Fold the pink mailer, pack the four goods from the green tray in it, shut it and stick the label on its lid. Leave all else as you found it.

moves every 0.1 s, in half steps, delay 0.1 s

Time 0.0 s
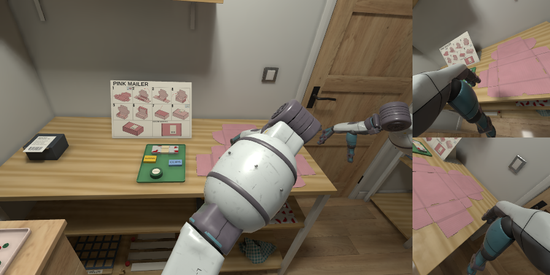C534 R654632438500600500452500588119t521486652i530630654m506630655e768633411 L543610379501600500549500413119t522514652i530370654m506370654e491601271

hold
R500496500 L500496500
R500486500e504478499 L500486500e504508510
R500474500e510460496 L501472499e505506514
R500462500e509448495 L501462499e506494513
R500454497e507444496 L501454499e508484515
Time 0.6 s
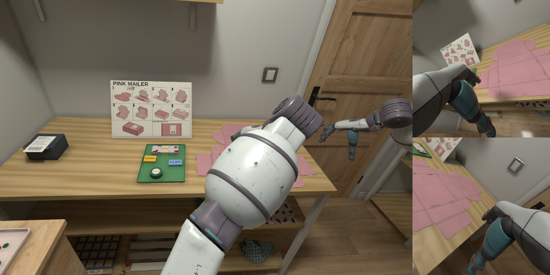C534 R654627438500600500452500588119t521486652i530630654m506630655e769626410 L543605378501600500549500413119t522514652i530370654m506370654e492601274

R501444499501500501500e504440499 L500446500501500501500e509480516
R500446500e501448499 L500448500e506478516
R500450500e500452500 L500450500e506474513
R500458500e501456499 L500458500e505472509
R501466501e502462496 L500466500e505476506
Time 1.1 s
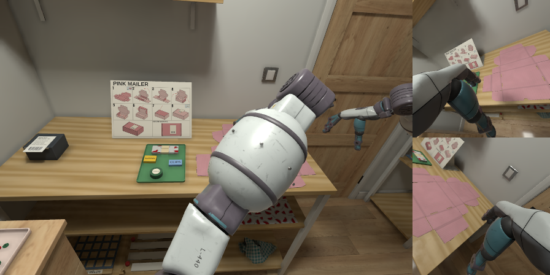C534 R654613437500600500452499588119t521486652i530630654m506630655e769612410 L543591378500600501549500413119t522514652i530370654m506370654e494595277

R500464500e502460496 L500464500e505474506
R500460500e502456496 L500460500e505470506
R500458500e500456497 L500460500e505470506
R500462500e502456496 L500460500e505470503
R500460500e502454496 L500460500e505470503
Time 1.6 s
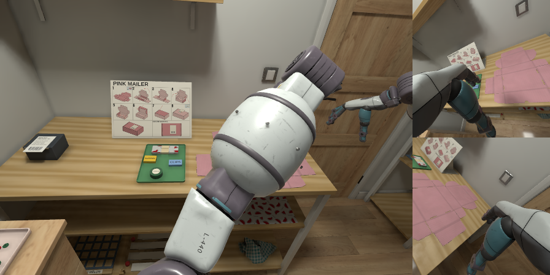C534 R654603437500600500452500588119t521486652i530630654m506630655e770601409 L543581378500600501549500413119t522514652i530370654m506370654e495587279

R500460500e502454496 L500460500e505470503
R500460500e502456496 L500462500e505470503
R500460500e502456496 L500460500e507470505
R500462500e503456495 L500462500e508472503
R500464500e503454492 L500464500e510472502
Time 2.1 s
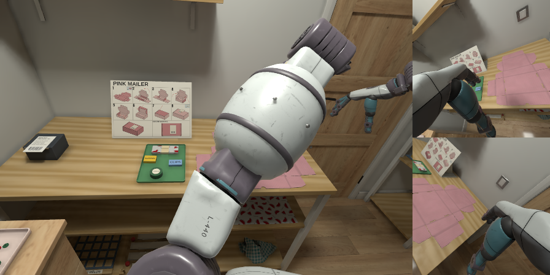C534 R654592437499600500452499588119t521486652i530630654m506630655e770589408 L543570378500600501549500413119t522514652i530370654m506370654e497579280

R500468500e505452490 L501468501e510472499
R500476500e506456489 L500476503e510476496
R500490500499500499500e506472492 L499490501499500499500e508494501
R500502500 L499502501e507508505
R499504501
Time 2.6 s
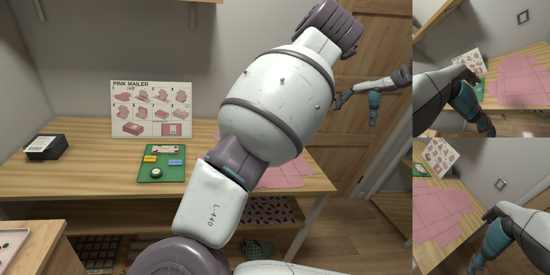C534 R655588437500600500452501588119t521486652i530630654m506630655e772580406 L543566378501600500549499413119t522514652i530370654m506370654e499576280

hold
hold
hold
hold
B500503498
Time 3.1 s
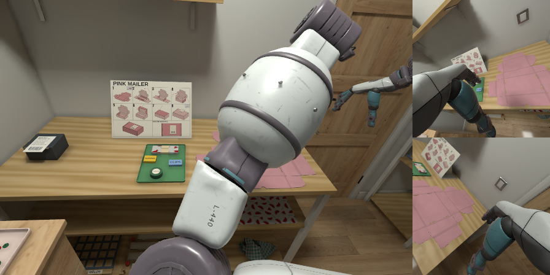C534 R655588438500600500452500588119t521486652i530630654m506630655e772580406 L543566378501600500549500413119t522514652i530370654m506370654e499576280

B500506495
B499510493
B499514491
B498518488
B498521485
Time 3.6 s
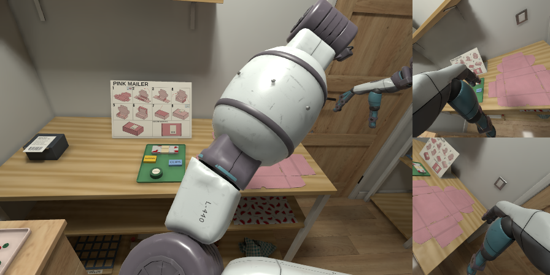C534 R655588435500600500455500589119t521486652i530630654m506630655e771580400 L542566379501600500546500411119t522514652i530370654m506370654e495576281

B498524483
B499527481
B498530479
B498532477
B498534476
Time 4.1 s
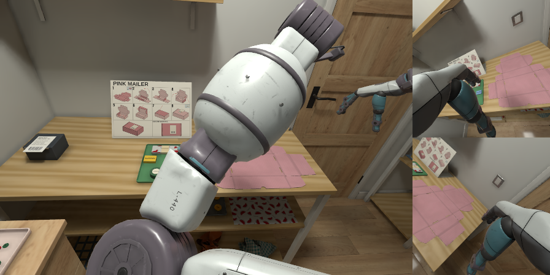C534 R654588428500600500461500592119t521486652i530630654m506630655e767580384 L537566380501600500539499408119t522514652i530370654m506370654e484576286

B498536475
B498537474
B498538473
B498539472
B497540472
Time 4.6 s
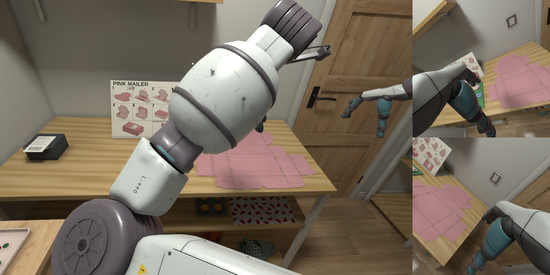C534 R653588418500600500471500596119t521486652i530630654m506630655e761580364 L532566382501600500530500405119t522514652i530370654m506370654e469576294

B497540472
B498539472
B498538473
B498538474
B498536475
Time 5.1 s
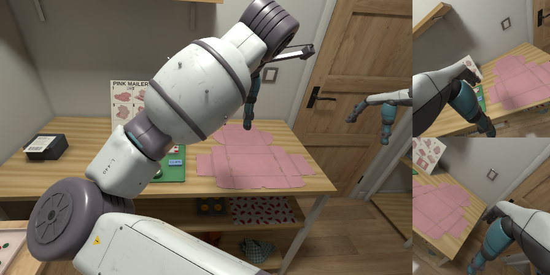C534 R650588408500600500480500598119t521486652i530630654m506630655e753580343 L526566385501600500520500402119t522514652i530370654m506370654e455576304

B498534476
B498532477
B498530479
B498527481
B498524483
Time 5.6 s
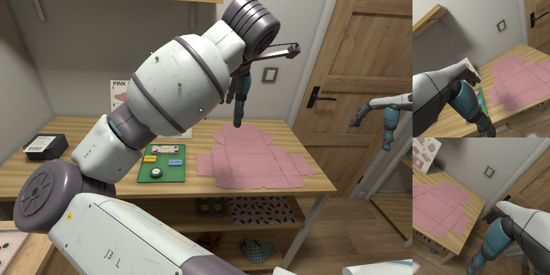C534 R647588400500600500489500599119t521486652i530630654m506630655e744580327 L522566387501600500512500401119t522514652i530370654m506370654e444576312

B498521485
B499517488
B499514490
B499510493
B499507495
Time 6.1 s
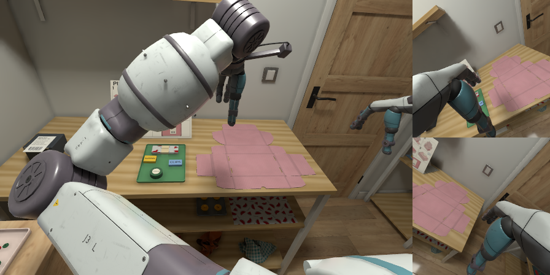C534 R645588397500600500493500600119t521486652i530630654m506630655e739580319 L520566389501600500508500400119t522514652i530370654m506370654e439576317

hold
hold
hold
hold
L500500500
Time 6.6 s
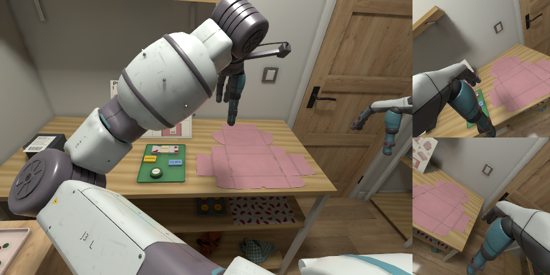C534 R646588396500600500493500600119t521486652i530630654m506630655e739580318 L520566389501600500508500400119t522514652i530370654m506370654e439576318

hold
hold
hold
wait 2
R497502500499500501500
R492504499497498505500
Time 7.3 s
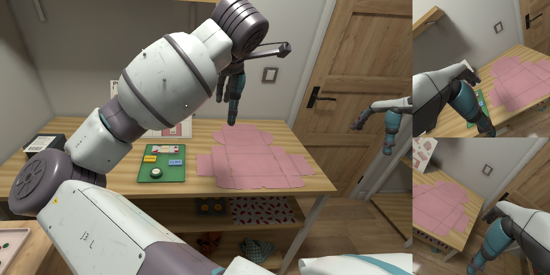C534 R645588396500600499493501600119t521486652i530630654m506630655e739580319 L520566389501600500508500400119t522514652i530370654m506370654e439576318

R483508499497498508500
R477512499495498512500
R469518498492498518500e499506499
R463520498490498522500e500506497
R458518495488496526500e497508497
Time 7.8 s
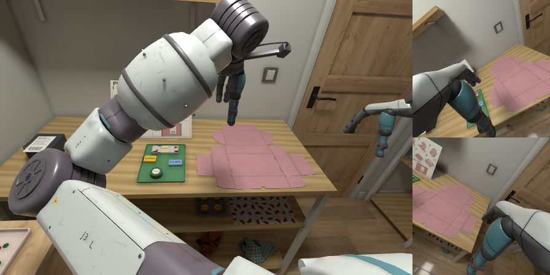C534 R638591395487599493491506599119t521486652i530630654m506630655e738582319 L520566389501600500508500400119t522514652i530370654m506370654e439576318

R451518493484496530500e499512499
R445516492482498534500e496514498
R440516492481500538500e496520498
R435510490477502544500e496520496
R435506490474504547500e496524496
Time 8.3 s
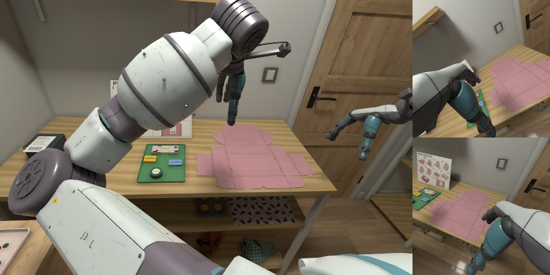C534 R621595392457587476485519597119t521486652i530630654m506630655e737587319 L520566389501600500508500400119t522514652i530370654m506370654e439576318

R435498493471506552500e495524494
R435492496468508555500e496526493
R440484502462512557500e496524493
R446476508460516560500e495528491
R453472520457520563500e494532490
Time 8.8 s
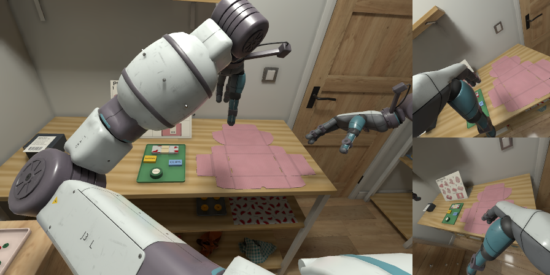C534 R603590391420546461479540589119t521486652i530630654m506630655e735593318 L520566389501600500508500400119t522514652i530370654m506370654e439576318

R464468532452524566500e492534488
R479466548448528568500e494534487
R495468563445530567500e492536488
R509472577441534569500e489538488
R520474589438536568500e488534492
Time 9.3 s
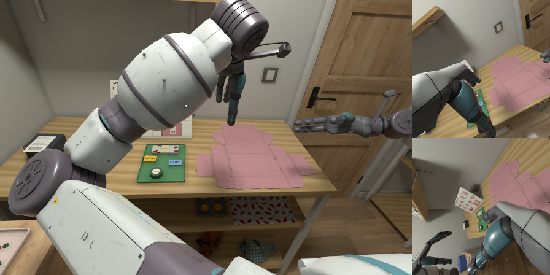C534 R598578406405475479468563570119t521486652i530630654m506630655e733602315 L520566389501600500508500400119t522514652i530370654m506370654e439576318

R528474601439538567500e483532499
R530474607439538567500e478530509
R533474607439536570500e472528517
R536482607439534570500
R542494605439534570500
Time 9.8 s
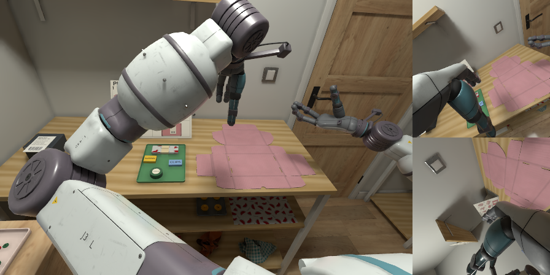C534 R608570436439428534444569546119t521486652i530630654m506630655e726610318 L520565389501600500508500400119t522514652i530370654m506370654e439576318

R546512601438532571500
R545532593439532573500
R544550586439532573500e460524530
R542570575438532571500e463516530
R537584563438532571500e463514530
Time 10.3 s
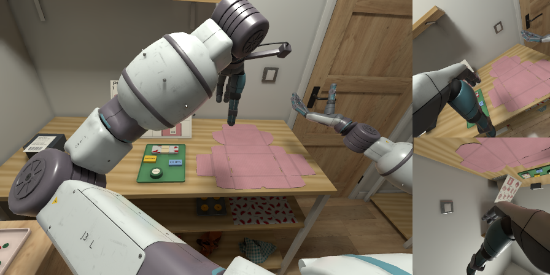C534 R623581462502442582417544533119t521486652i530630654m506630655e716617325 L520566389501600500508500400119t522514652i530370654m506370654e439576318

R531596550438534568500e459516529
R522608534441534566500e459516529
R514614519441536563500e460514527
R508618506442536562500e459512529
R502612496441538560500e460506530
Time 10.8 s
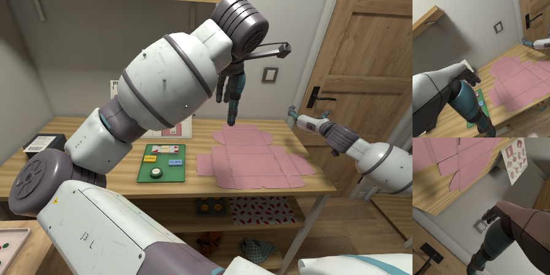C534 R631612470547506588412512546119t521486652i530630654m506630655e705621332 L520566389501600500508500400119t522514652i530370654m506370654e439576318

R503602492441538557500e464494535
R505576493446536551500e474480537
R510548496452530545500e484468536
R511526498458526540500e492464534
R511512498462522536500e497462530
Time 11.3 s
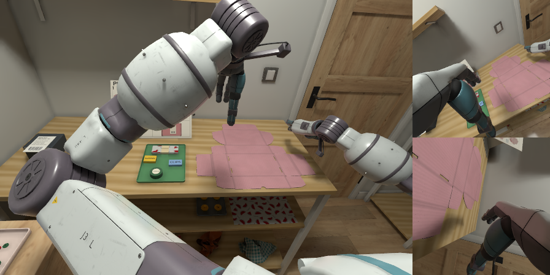C534 R633633467554564555427502569119t521486652i530630654m506630655e699616340 L520566389501600500508500400119t522514652i530370654m506370654e439576318

R506504495464520535500e498462528
R503496492467520532500e498460525
R501494489467520529500e497464524
R498488489469518528500e497466521
R495484486470516527500e499468520
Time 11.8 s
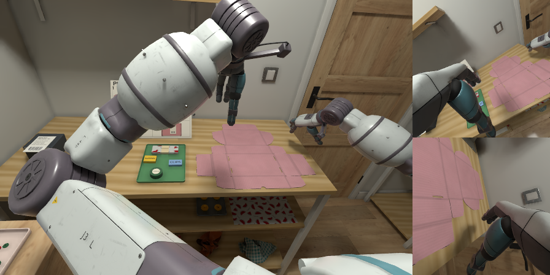C534 R633634463539589523440506580119t521486652i530630654m506630655e699607347 L520566389501600500508500400119t522514652i530370654m506370654e439576318

R494480484473514524500e499468517
R494480484476514521500e499472514
R494478484478512520500e499474514
R494478484478510517500e498476513
R494476487481510514500e498476513
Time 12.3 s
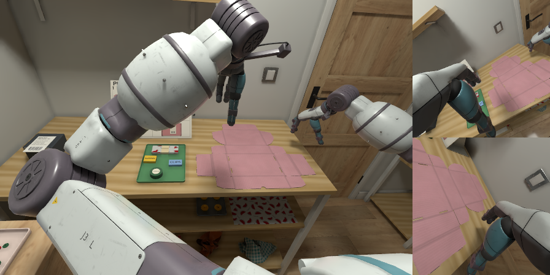C534 R631629458522597498448514584119t521486652i530630654m506630655e698599351 L520566389501600500508500400119t522514652i530370654m506370654e439576318

R492478488482508513500e498480510
R494482490485506510500e499482508
R495482491488506511500e500486506
R495486491491506508500e500490503
R498490494493504507500e500492503
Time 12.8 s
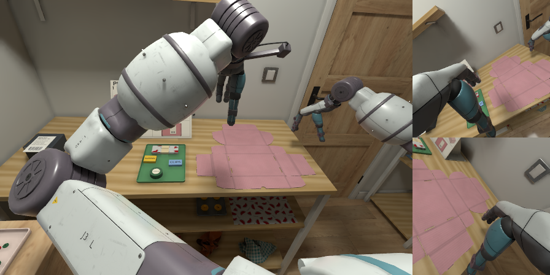C534 R628624454512598484451520585119t521486652i530630654m506630655e698595353 L520566389501600500508500400119t522514652i530370654m506370654e439576318

R499492496
hold
R499500499499500501500
R500500500
hold
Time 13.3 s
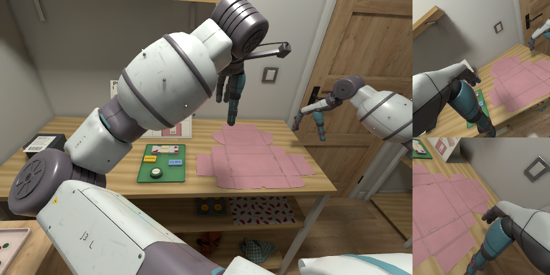C534 R628622454510598482452520585119t521486652i530630654m506630655e698594353 L520566389501600500508500400119t522514652i530370654m506370654e439576318

hold
R501508499499500499500 L491536526496506501500e484492482
R503518500 L484572554493512501500e482502473
R503524500499500499500 L478590565490514501500e490522480
R501522501499500499500 L479590567493514501500
R503522500 L479592567493514501500
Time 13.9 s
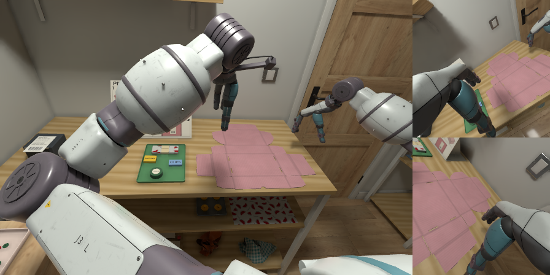C534 R629626453511598481452522585119t521486652i530630654m506630655e698596353 L516580399499600494499494400119t522514652i530370654m506370654e437579314

R506520500499500499500 L480590565493516501500
R504520499 L479590564493516501500
R504522499 L480590565493514501500
R503522500497500500500 L480592565493514501500e525542516
R504522499 L480590565493514504500
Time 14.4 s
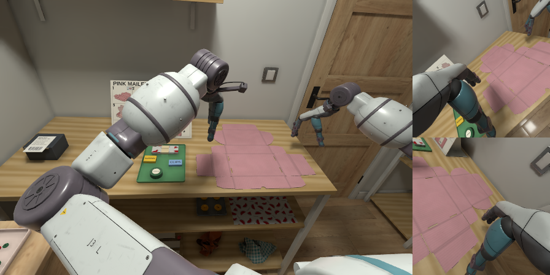C534 R630631453512597480452523585119t521486652i530630654m506630655e698598352 L511603416497599486486486402119t522514652i530370654m506370654e441588317

R504522499499500499500 L480592565493514504500
R506520500499500499500 L480588565493514501500
R504520499 L481590563493514501500
R503522500499500499500 L482590564494516502500
R503522500 L480590565494516502500
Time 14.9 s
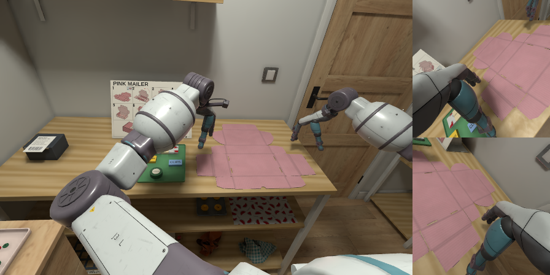C534 R631637453513597478452525584119t521486652i530630654m506630655e698600351 L505626432494598479474478406119t522514652i530370654m506370654e450596324

R503520500499500499500 L482586561494514502500
R503512500 L491556538496508501500
L498520513
R500498497
hold
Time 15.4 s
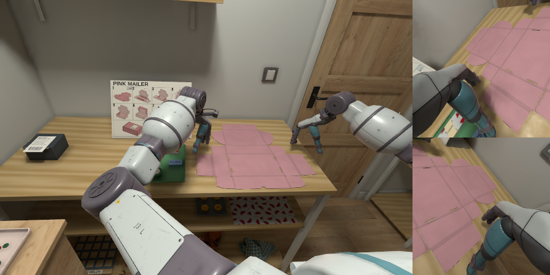C534 R632641453514597478452526584119t521486652i530630654m506630655e697601351 L502640442491596475466474410119t522514652i530370654m506370654e456598329

hold
hold
R500502503 L500504503
R500502503 L500502503
hold
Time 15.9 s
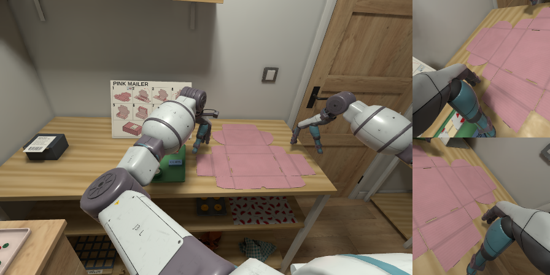C534 R632641453513597478452526584119t521486652i530630654m506630655e697601351 L502641442491597475466474410119t522514652i530370654m506370654e457599329

hold
hold
R503536500 L500538503e502508496
R507568499 L500572503e505520493
R506570498 L499572501
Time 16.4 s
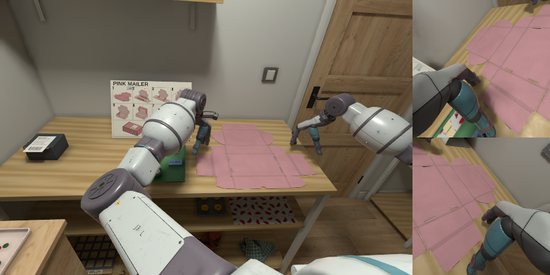C534 R632648453514596477452526584119t521486652i530630654m506630655e697604350 L502648442491596475466474410119t522514652i530370654m506370654e457601328

R501540501 L500540503
R500516500 L500516500
hold
hold
hold
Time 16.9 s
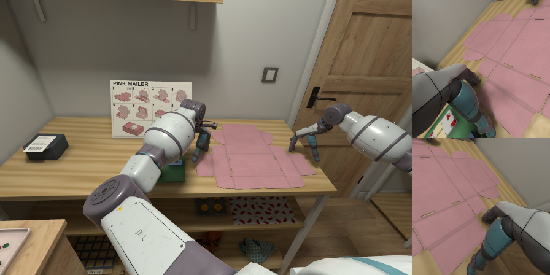C534 R633653453513597478452526584119t521486652i530630654m506631654e697606348 L502653443491597477466475409119t522514652i530370654m505370654e457603327

R499510501
R499514501
R500514500497500500500
Lm501499501
Rm500502501
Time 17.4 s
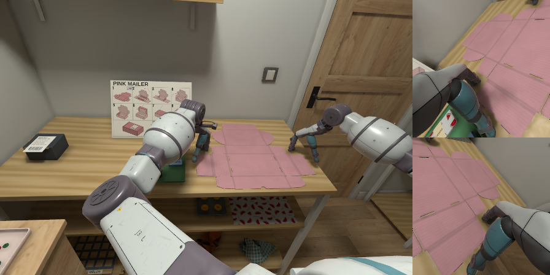C534 R632653453513597480452524585119t521486652i530630654m506629654e697606348 L501653443491597477466476409119t522514652i530370654m506370654e457603327

hold
R500512497 L500508497
R501510477m500503501 L503508479
R506508455e530500479 L503508458
R507508438m502500501 L504510441496502501500
R506508431493500498500m502496501 L503510434m501504501
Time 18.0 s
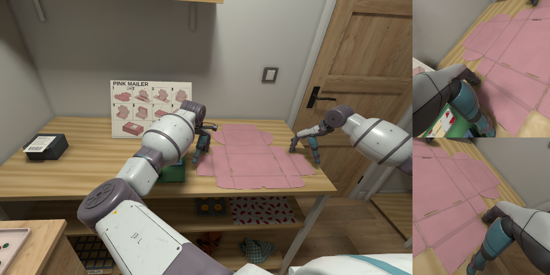C534 R633653448513597480453523585119t521486652i530630654m505636654e704607343 L502653438491597478466476409119t522514652i530370654m506366654e452604322

R504508429m502494501 L503508434m501505501
R506508431493502498500m502493501 L502508436
R507508432m501493501 L502508436m500505501
R507508432m501494501 L503508434m500505501
R507508432m500494501 L504508432494502500500m500506501
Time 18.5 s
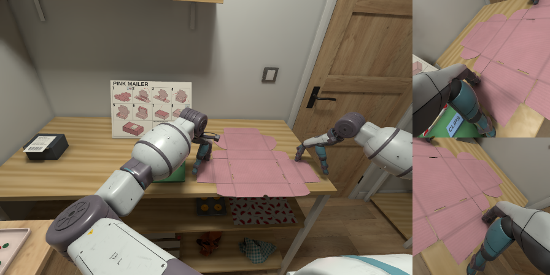C534 R634653430513597480453524585119t521486652i530630654m507632654e714609333 L503653421491597478466476409119t522514652i530370654m506368654e444605310

R506508431e536494465 L503508434e470490463
R506508431494502500500 L501508435
R507508435 L502508439m500505501
R505506458m500496502 L501508459m500504501
hold
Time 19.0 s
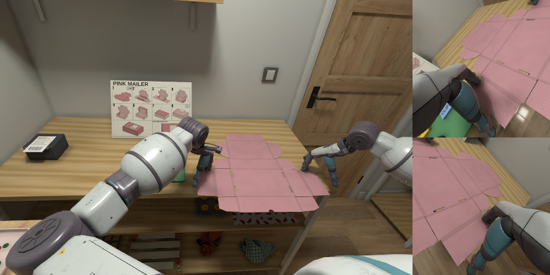C534 R635653413512597480454523586119t521486652i530630654m507630654e723608324 L505653405491597479465477409119t522514652i530370654m506370654e436603299

Rm499496501
L500508500
R501502499494500500500t500501500i500499500 L500502500496502501500
R497468497497496503500t500505501i500495501m499496500 L508470509496506501500m499501501
R493436495501490504500t500508501i500492501m500493500 L520436520497512500500
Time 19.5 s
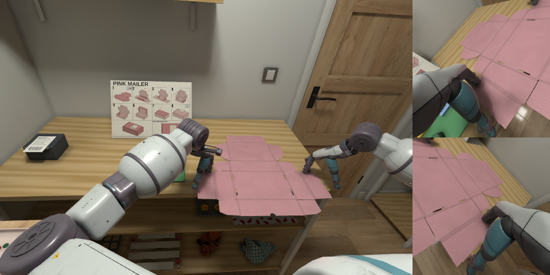C534 R635652412512597479453525585119t522487652i530628654m506628655e723607325 L505652404491597478464476410119t522514652i530370654m506372655e437603301

R486440481508482509500t500510501i500490500m500492499 L542442529502522496500m500498500
R481472461510474515500t500510501i500490500m500490500 L559478531502532493500m500497499
R478494450512470516500t500510500i500490500m500490500 L568502531502538493500
R479498452513470518500t500511500i500490500m500489500 L567504534505538493500
R476502452512470519500t500509500i500495500m500495500 L566510532506538492500
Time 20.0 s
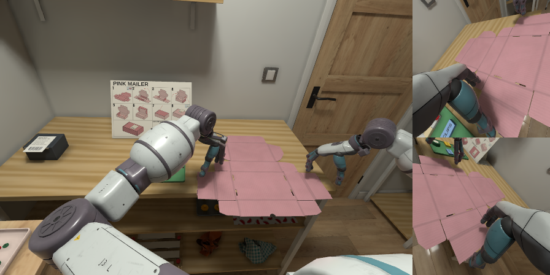C534 R630642405505599489435511575090t522502653i530613655m506613655e730605317 L518643413490598482441479422119t522514652i530370654m506370654e446604313

R476502452512470519500t500504500i500495500m500495500 L565510531506538492500
R478502450513470521500i500498500m500499500 L566506530506538492500e543508545
R478504450514470519500t500508500i500493500m500496500e530490455 L568506531505538493500
R479504452513470518500t499501500i500499500m500498500 L568506531505538493500
R479504452512470519500t500505500i500497500m500497500 L565508531506538492500
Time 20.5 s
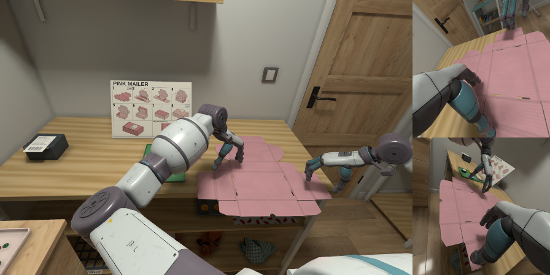C534 R623642392490599501416491554073t522512653i530604655m506607655e737603306 L536646422492599490416488447119t522514652i530370654m506370654e458607325

R478506450511472522500t500497500i500502500m499500500 L565510531506536492500
R476508449513474523500i500502500m500501500 L565508531506536492500
R476510449513476526500m500501500 L566506532505538493500
R476510449512478529500 L565508531505538493500
R476516449511482530500 L558524526504532496500
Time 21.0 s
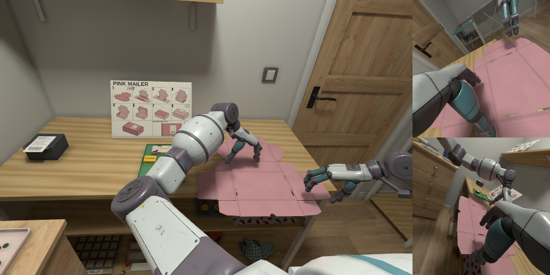C534 R616644379469595508410468529076t521510653i530606655m506606655e742605295 L553647431497600497402496479119t521514652i530370654m506370654e475609337

R476520449511486533500 L548544521503524500500
R473522449509490535500 L532556512501514504500
R475524450508492536500 L517558504501506507500
R475526453506492537500 L503540500
R474532459506494537500
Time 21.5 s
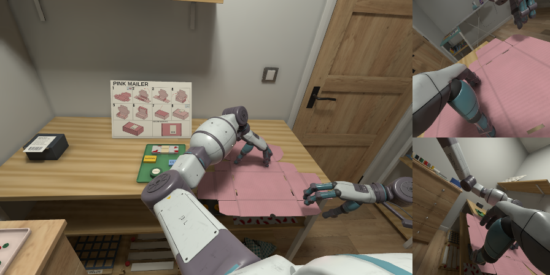C534 R608648366440579512422439515076t522510653i530606655m506606655e739618278 L563656435497600501400497495119t521514652i530370654m506372653e484611341

R476536470506496537500 L497532500m500497502
R478542482508498536500e428602428
R481548493508500536500e417600437 Lm499497503
R483552505505502536500
R481554527505502536500
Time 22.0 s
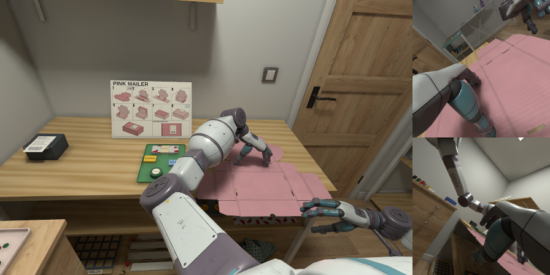C534 R602657359417554515447416509076t522510653i530606655m506606655e719645259 L562657435500600502400501495119t521514652i530370654m506372654e483612341

R478550551505502530500 Lm499495502
R477534579502502517500e423552552
R480514595501500504500e455524579
R489502569e479508561 Lm499494502
R495502528499500499500e496500522
